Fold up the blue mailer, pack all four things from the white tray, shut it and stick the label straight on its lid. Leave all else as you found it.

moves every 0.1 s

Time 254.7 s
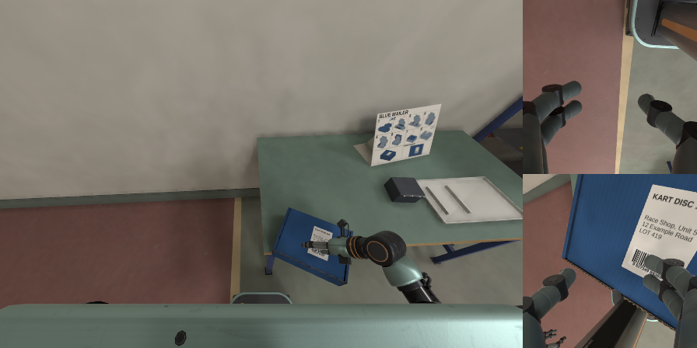C551 R553661294453584526587550496072t500455646i512544646m488544647e606613207 L435722181500597476600500501060t500539645i512462647m488462647e436592167 E500552

R482497478494537512500
R481501473494532510500
R481506469496524507500
R482514468498513504500
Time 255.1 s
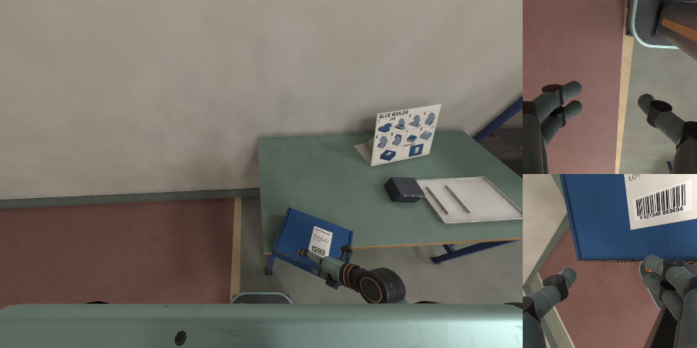C551 R545662283456580540569559458072t500455646i512544646m488544647e589607185 L435722181500597476600500501060t500539645i512462647m488462647e436592167 E500552

R485522470499505501500
R491533482
R498541495
R502542503
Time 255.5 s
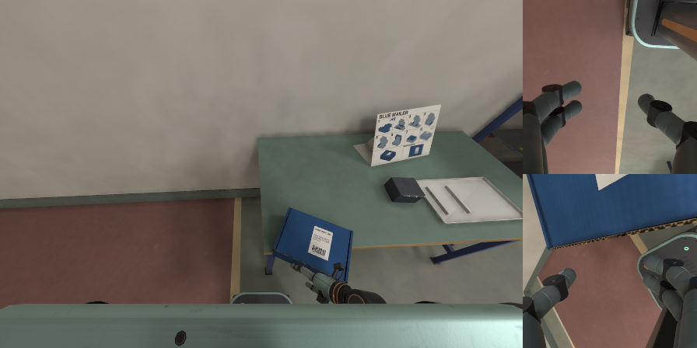C551 R542677276456580541568559457072t500455646i512544646m488544647e572604177 L435722181500597476600500501060t500539645i512462647m488462647e436592167 E500552

R503535505
R502521504
hold
R500501500
